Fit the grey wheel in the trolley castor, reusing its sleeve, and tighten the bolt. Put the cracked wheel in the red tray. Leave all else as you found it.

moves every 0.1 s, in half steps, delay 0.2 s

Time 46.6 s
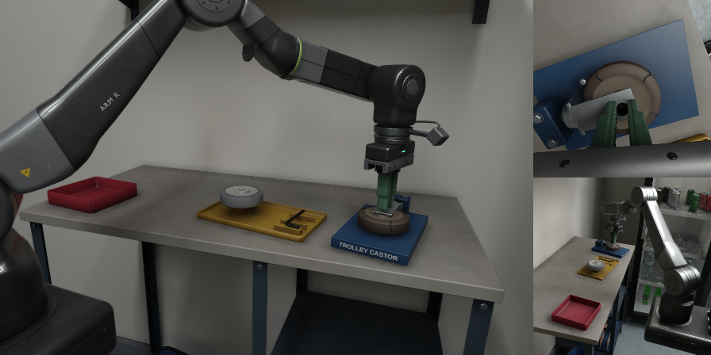C515 R562558430500600500448500414012e478466406

R497498500500388500509
R497498500500426500500
R497498500500470500500
hold
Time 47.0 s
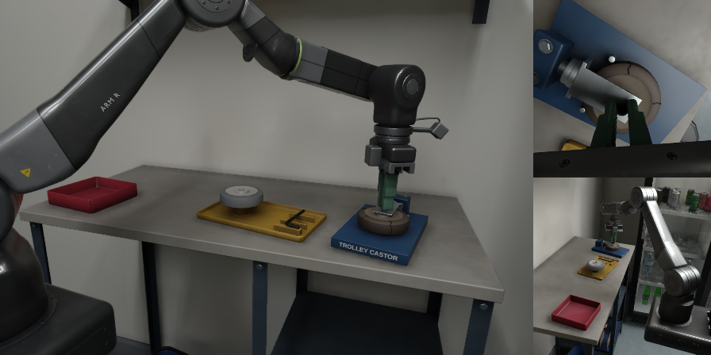C515 R562558430500600500521500402012e478466406

hold
hold
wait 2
R496498498501550499500
R496498498501598499500
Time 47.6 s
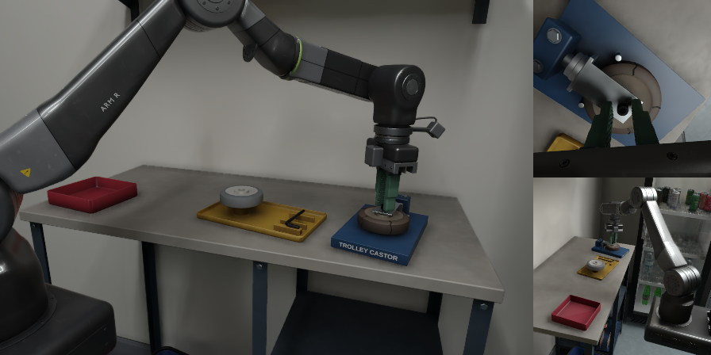C515 R562558430500600500524500403021e478466406

R499496499500618500500
R500496500500620500500
R499498499500620500500
R496498498500620500500
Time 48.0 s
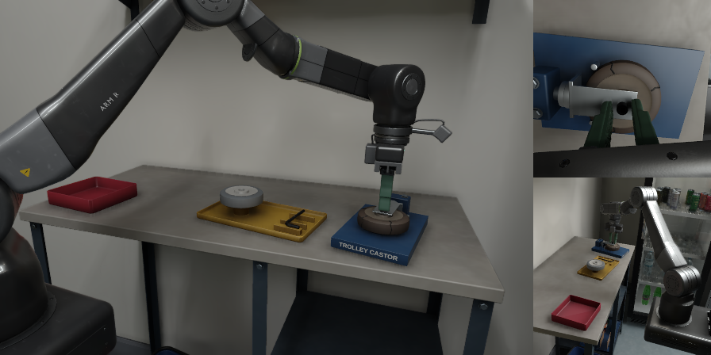C515 R562558430500600500447500415021e478466406

R496498498500620500500
R497498500501620499500
R497498500501620499500
R499498499500620500500
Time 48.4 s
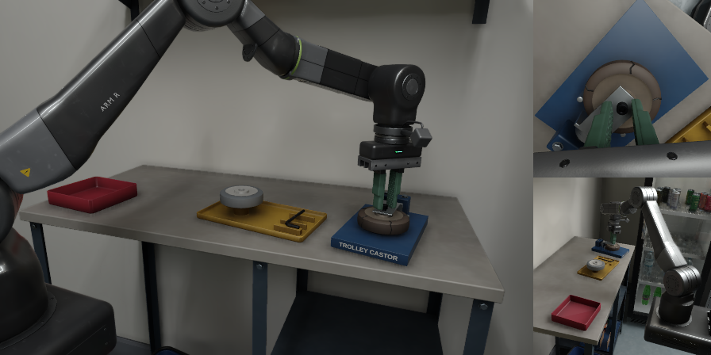C515 R562558430500600500401500489021e478466406

R499498499500620500500
R499498499500620500500
R497498500500620500500
R497498500501620499500
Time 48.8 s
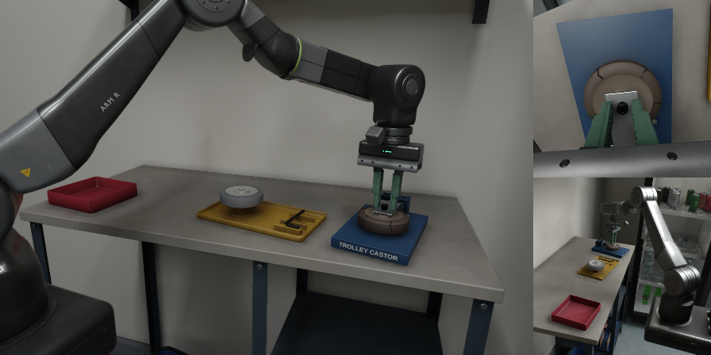C515 R562558430500600500429500570021e478466406

R496498498501620499500
R497496497501620501500
R499498499501620501500
R497498500500620500500
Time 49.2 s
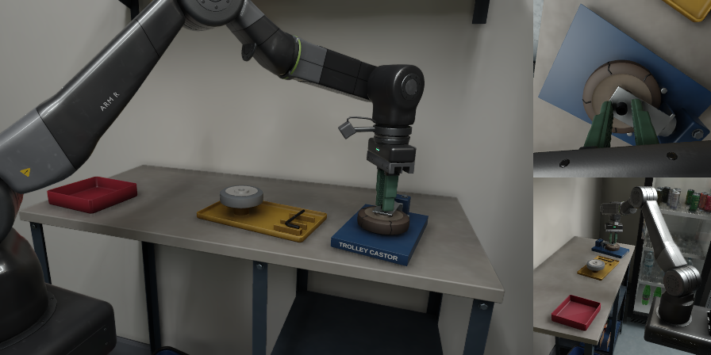C515 R561558430500600500510500599021e478466406

R497498500500620500500
R497498500501620499500
R499498499501620499500
R496498498500620500500
